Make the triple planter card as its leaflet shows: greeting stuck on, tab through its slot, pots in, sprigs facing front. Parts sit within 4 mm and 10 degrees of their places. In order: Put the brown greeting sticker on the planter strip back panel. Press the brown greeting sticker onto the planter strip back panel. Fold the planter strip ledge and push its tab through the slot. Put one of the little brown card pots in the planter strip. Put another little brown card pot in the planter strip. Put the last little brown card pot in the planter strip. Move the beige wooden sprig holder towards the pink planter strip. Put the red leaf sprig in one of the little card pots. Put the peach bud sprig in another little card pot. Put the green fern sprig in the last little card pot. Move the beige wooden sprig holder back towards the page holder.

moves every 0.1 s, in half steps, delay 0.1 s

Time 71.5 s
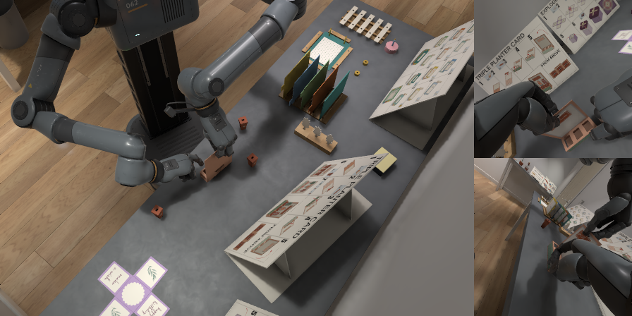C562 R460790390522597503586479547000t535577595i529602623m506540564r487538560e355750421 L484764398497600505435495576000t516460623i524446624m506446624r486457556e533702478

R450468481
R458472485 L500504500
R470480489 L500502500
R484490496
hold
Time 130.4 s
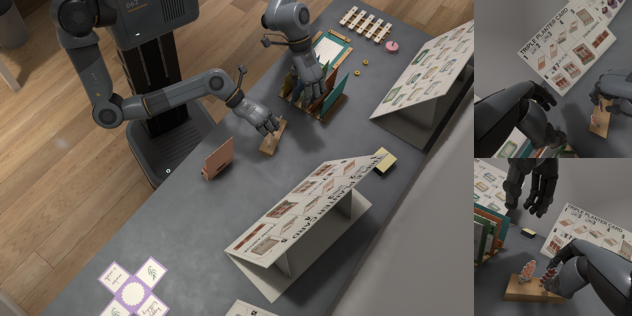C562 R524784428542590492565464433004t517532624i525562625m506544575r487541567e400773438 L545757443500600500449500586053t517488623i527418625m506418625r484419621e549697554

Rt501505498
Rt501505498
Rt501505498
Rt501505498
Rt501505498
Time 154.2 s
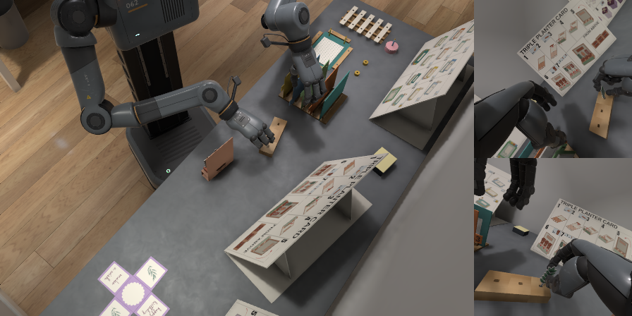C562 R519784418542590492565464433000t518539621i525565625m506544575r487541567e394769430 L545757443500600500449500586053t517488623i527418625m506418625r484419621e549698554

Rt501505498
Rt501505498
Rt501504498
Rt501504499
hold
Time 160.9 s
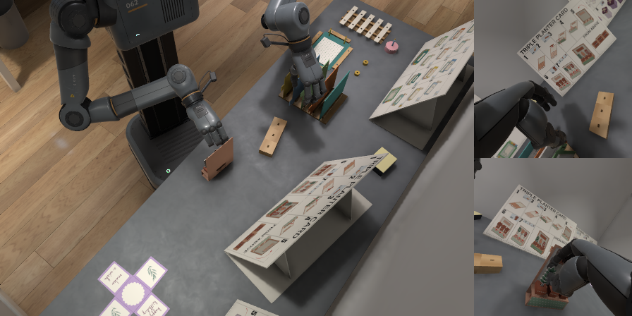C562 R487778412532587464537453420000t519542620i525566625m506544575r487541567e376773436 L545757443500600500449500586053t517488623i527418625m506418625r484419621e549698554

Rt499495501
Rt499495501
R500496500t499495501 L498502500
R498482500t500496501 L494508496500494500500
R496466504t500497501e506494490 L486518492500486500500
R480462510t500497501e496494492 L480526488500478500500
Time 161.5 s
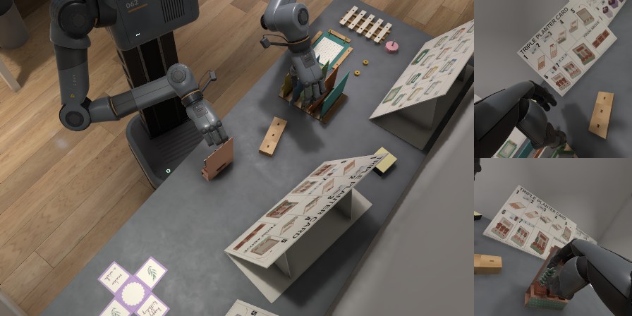C562 R487776412532587464537453420003t517535622i525566625m506544575r487541567e376773435 L545758442500600500448500585053t517488623i527418625m506418625r484419621e550699553

R462464511e476494498 L474534484500472500500
R436472497t499498501e442488501 L470538481500468500500
R416480475t499498501e410476504 L468538481500468500500
R411486464e398466508 L466540479500466500500
R421488467t500498500e406462510 L466540479500466498500
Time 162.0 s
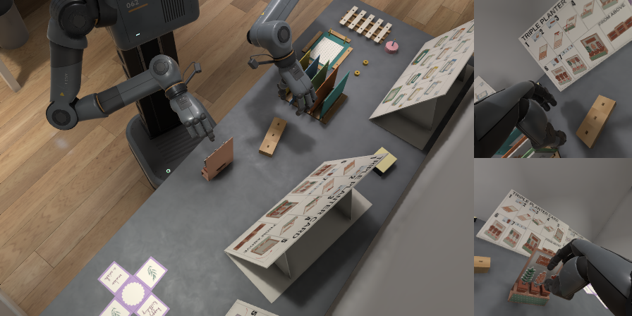C562 R474768411532588464537453419006t517531623i525566625m506544575r487541567e365769435 L538767438499600500428499569053t517488623i527418625m506418625r484419621e553712541

R438490475498500500500 L470540481500468498500e497548432
R458492483t500499500 L472538484500468500500
R478496490 L478532486500474500500
L482528490500480500500
L490530494
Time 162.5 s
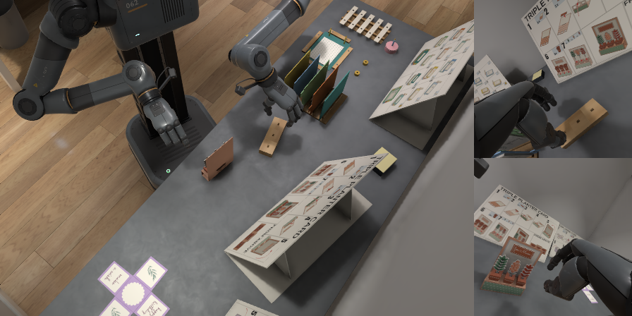C562 R459766405533587464537453420008t517530623i525566625m506544575r487541567e347761438 L530777433500600500411500545053t517488623i527418625m506418625r484419621e553725525

L494532496500496500500
L496520500
hold
L500500500
hold
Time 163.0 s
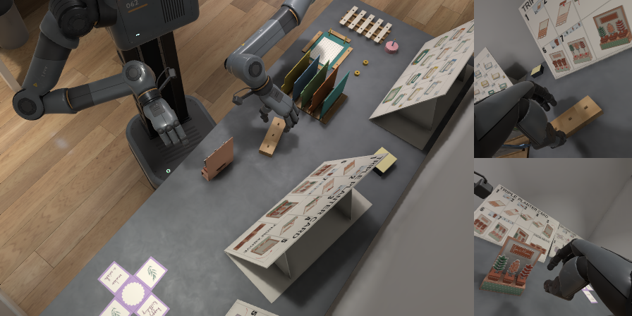C562 R459766404532587463536453420008t517530623i525566625m506544575r487541567e347761438 L528783432500600500408500540053t517488623i527418625m506418625r484419621e551729522

hold
hold
L498514498
L498528496
L498530498
L500526500
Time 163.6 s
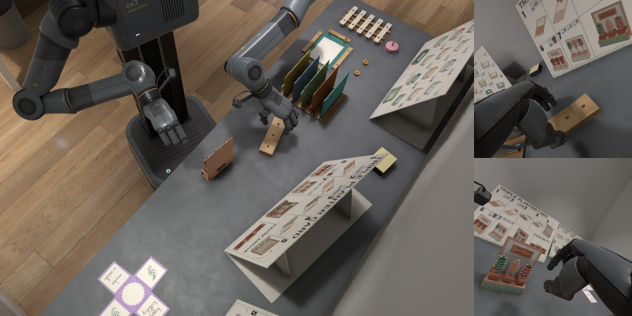C562 R459766404532587463536453420008t517530623i525566625m506544575r487541567e347762438 L528787432500600500408500540053t517488623i527418625m506418625r484419621e551731521

L500524500
L498524500
L500524500e498504498
L500522500
hold
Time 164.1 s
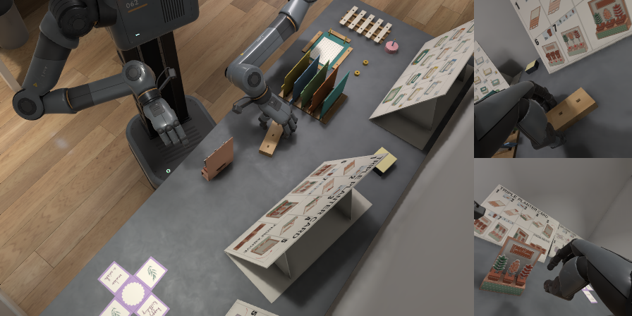C562 R459766404532587463536453420008t517530623i525566625m506544575r487541567e347761438 L528793432500600500408500540053t517488623i527418625m506418625r484419621e550733521

L500504500
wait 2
Lt500496500i500503500m500503500r500503500
Lt500490500i499508500m500509500r501508500
Lt500487500i499512500m500512500r501512500
Lt500493500i499508500m500508500r501508500
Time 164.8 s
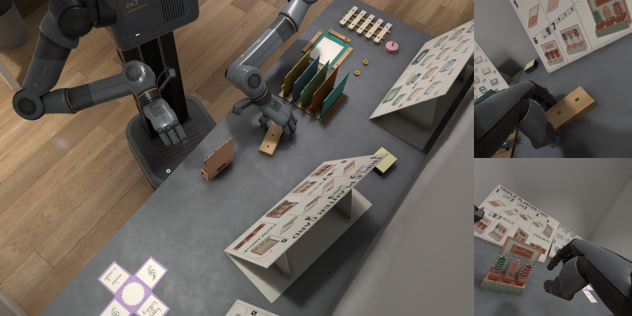C562 R459766404532587463536453420008t517530623i525566625m506544575r487541567e347761438 L528794432500600500408500540047t517485624i526421625m506421625r485422621e550734521

Lt501496499i500501499m500500499r500501500
Lt501489498i500502499m500499499r500502499
Lt501483496i500505498m500501498
Lt500485497m500503499
Lt500484497i499509499m500506499r500502499
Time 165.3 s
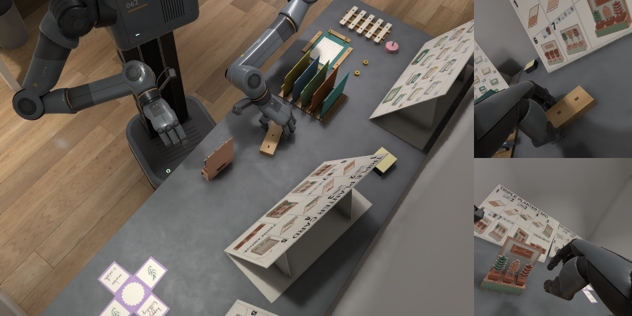C562 R459766404532587463536453420008t517530623i525566625m506544575r487541567e347761438 L528795432500600500408500540040t517481623i526424625m506424625r485426621e550734521

hold
hold
Lm500505499r500502500
hold
L500496500
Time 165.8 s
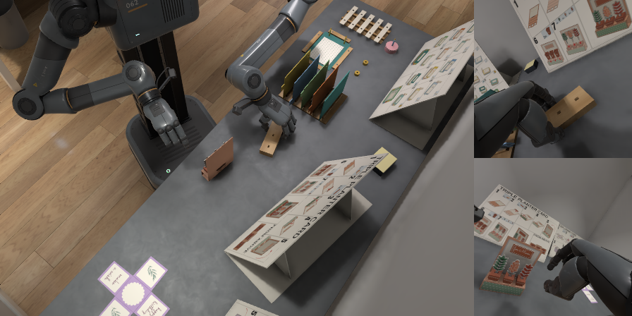C562 R459766404532587463536453420008t517530623i525566625m506544575r487541567e347761438 L528794432500600500408500540039t517481623i526425625m506425625r485425621e550734521

L500482500
L502468500500502500500
L504470498500508500500
L506482494500516500500
L510492492500526500500
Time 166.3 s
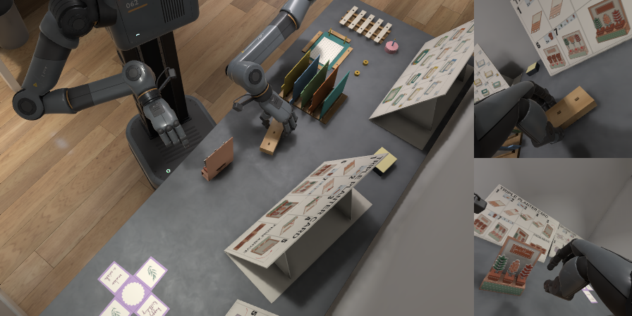C562 R459766404532587463536453420008t517530623i525566625m506544575r487541567e347761438 L528790431500600500409500542039t516481623i526425625m506425625r485425621e551731522

L512494492500532500500
L512496490500536500500
L514496490500536500500
L516496490500536500500e508472526
L514496488500536500500e506474520
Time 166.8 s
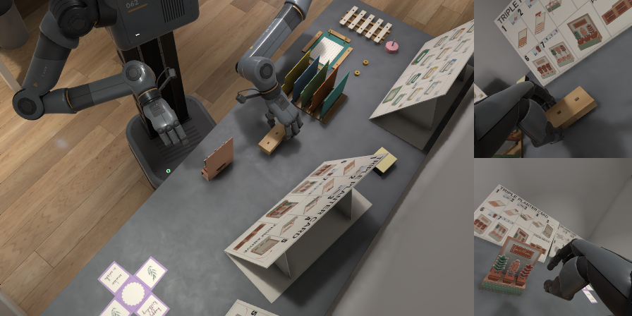C562 R459766404532587463536453420008t517530623i525566625m506544575r487541567e347761438 L532788429500600501426500567039t516481623i526425625m506425625r485425621e553726528

L514496488500536500500e504478518
L516498490500536500500e504478520
L520498492500536502500e504474518
L520498492500536502500
L522496492500536500500
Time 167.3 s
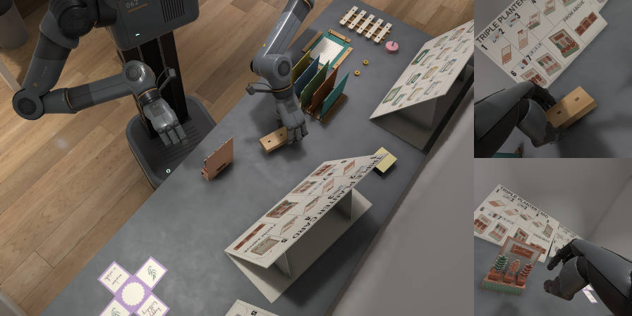C562 R459766404532587464536453420008t517530623i525566625m506544575r487541567e347761438 L536788426500600501453499588039t516481623i526425625m506425625r485425621e554720532

L522498494500536500500
L524498494500536500500
L526498494500536500500
L528500496500536500500
L530498497500536500500
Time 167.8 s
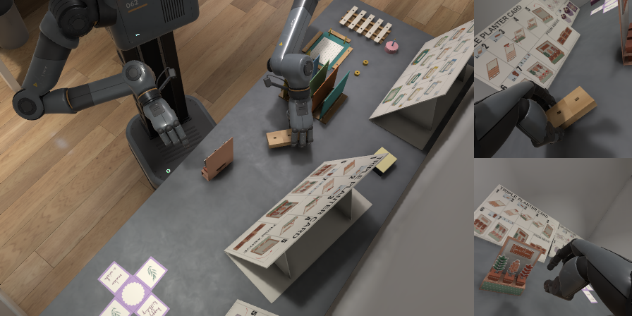C562 R459766404532587463536453420008t517530623i525566625m506544575r487541567e347761438 L543787424500600501486499599039t516481623i526425625m506425625r485425621e554714534

L532498499500536500500
L532500499500536500500
L534500499500536500500
L534500501500536500500
L534500501500536500500
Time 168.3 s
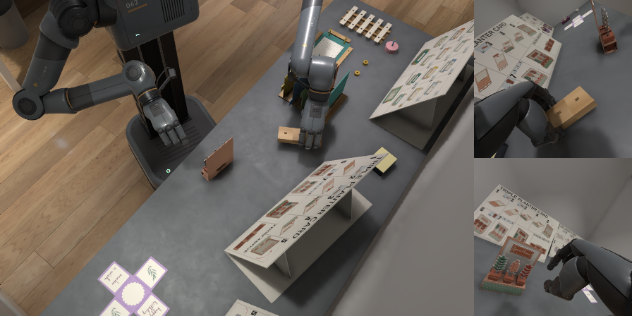C562 R459766404532587463536453420008t517530623i525566625m506544575r487541567e347761438 L551787423500600500520500598039t516481623i526425625m506425625r485425621e554710532

L534500501500538500500
L532500501500536500500
L530502499500534500500
L522504500502530500500e496512472
L516508500502522500500
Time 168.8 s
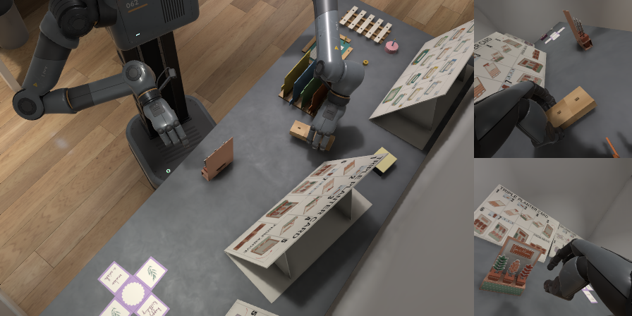C562 R459766404532587463536453420008t517530623i525566625m506544575r487541567e347761438 L560788423500600499551501586039t516481623i526425625m506425625r485425621e554714525

L512516500500512498500
L506528500
L504520500
hold
hold
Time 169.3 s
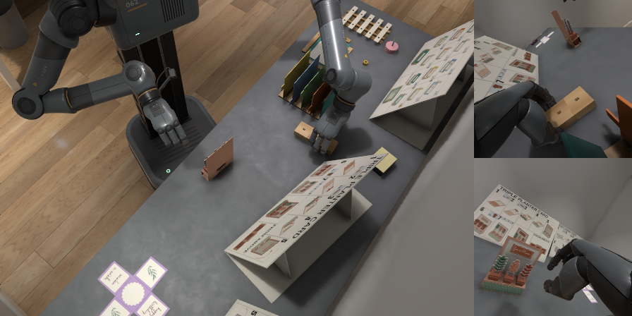C562 R459766404532587464536453420008t517530623i525566625m506544575r487541567e347761438 L563792423500600500560500580039t516481623i526425625m506425625r485425621e553717521

L498498502
hold
hold
hold
L500502500
L500506500
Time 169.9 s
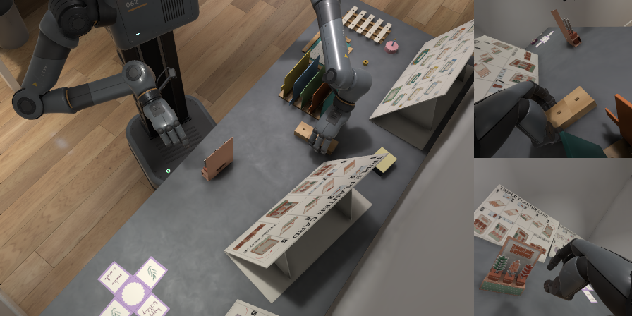C562 R459766404532587463536453420008t517530623i525566625m506544575r487541567e347761438 L563792423501600500560500580039t516481623i526425625m506425625r485425621e553717521

L500508500
L500506500
L500504500
L500504500
L498504500
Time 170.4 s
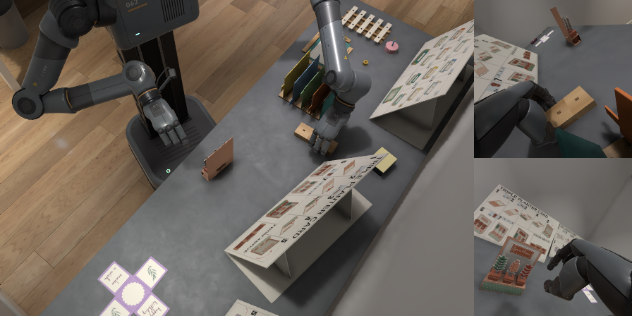C562 R459766404532587463536453420008t517530623i525566625m506544575r487541567e347761438 L563794423501600500560500580039t516481623i526425625m506425625r485425621e553718521

L498504500
L500506500
L500500500
hold
hold
hold
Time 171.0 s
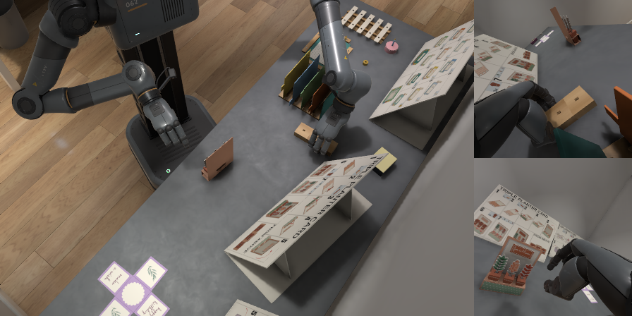C562 R459766404532587464536453420008t517530623i525566625m506544575r487541567e347761438 L563794423500600500560500580039t516481623i526425625m506425625r485425621e553719521

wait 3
L500498500
hold
hold
Lt502488498i500506499m500504499
Lt501496500i500502500m500501500r500501500
Lt500501500i500499500m500499500r500499500
Lt499501500i500499500m500498500r500498500
Lt499501500i500498500m500498500r500497500
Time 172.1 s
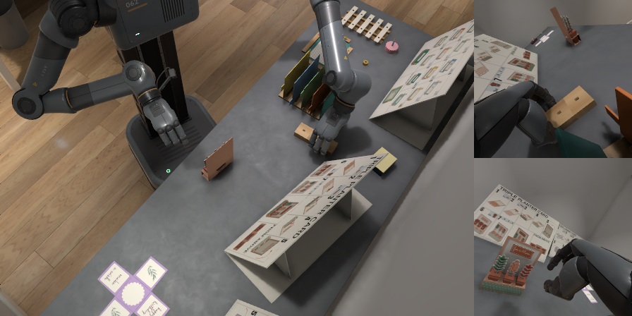C562 R459766404532587463536453420008t517530623i525566625m506544575r487541567e347761438 L563794423500600500560500580041t517482624i526424625m506424625r485425621e553718521

Lt500502500i500498500m500497500r500497500
Lt500506500i501495500m500495500r500495500
Lt500505500
hold
Li500499500
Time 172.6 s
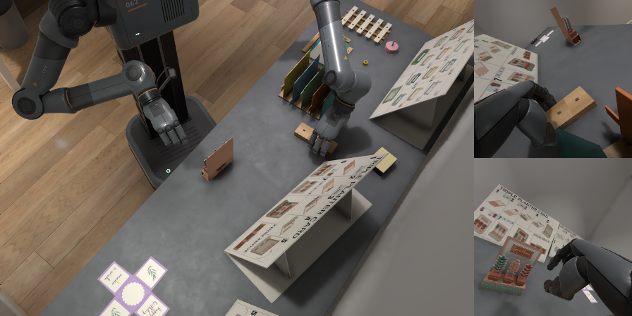C562 R459766404532587463536453420008t517530623i525566625m506544575r487541567e347761438 L563794423501600500560500580051t516487624i527419625m506419625r484419621e553718521

Lt501500500
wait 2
L498484500
L498466500
L496452500
L494446502
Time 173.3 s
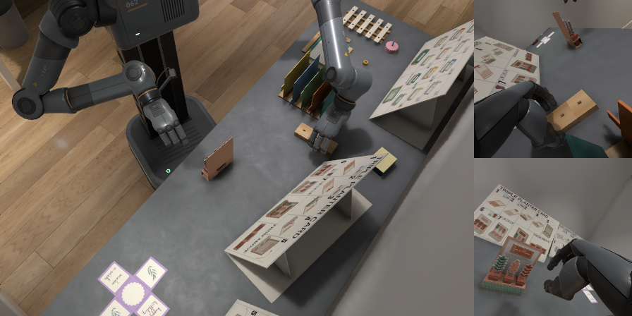C562 R459766404532587464536453420008t517530623i525566625m506544575r487541567e347761438 L563789423501600500560500580053t517488624i527418625m506418625r484419621e554717522

L490442500
L486444500
L486456500
L490468500
L496482500
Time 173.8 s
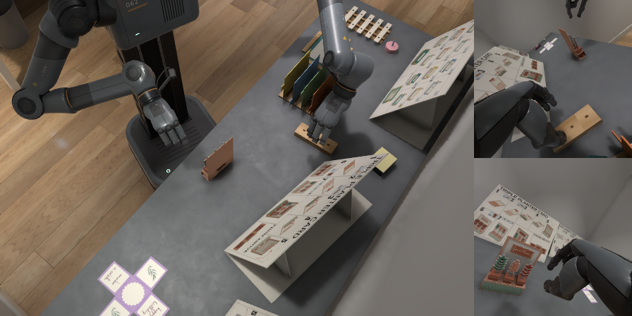C562 R459766405532587463536453420008t517530623i525566625m506544575r487541567e347761438 L560776423501600500560500580053t517488624i527418625m506418625r484419621e554711525

hold
hold
hold
hold
hold
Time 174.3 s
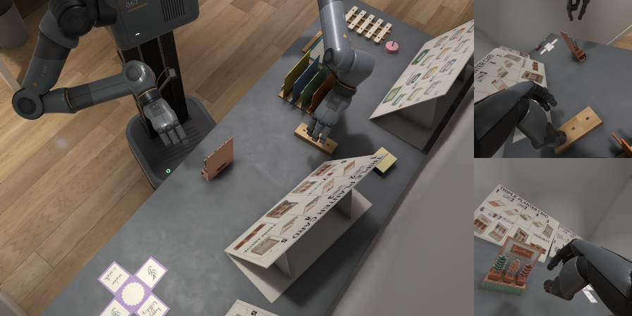C562 R459766404532587463536453420008t517530623i525566625m506544575r487541567e347761438 L560774423500600500560500580053t517488624i527418625m506418625r484419621e554710525

hold
hold
hold
hold
hold
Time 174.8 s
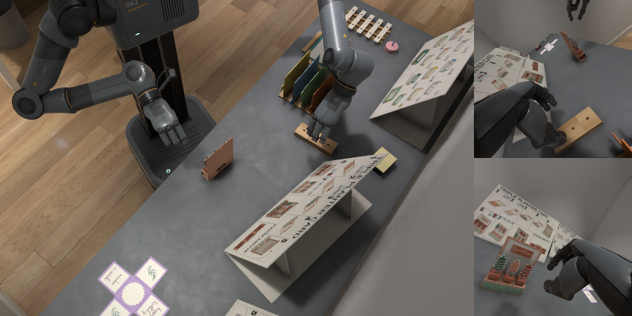C562 R459766404532587463536453420008t517530623i525566625m506544575r487541567e347761438 L560774423500600500560500580053t517488624i527418625m506418625r484419621e554710525

done
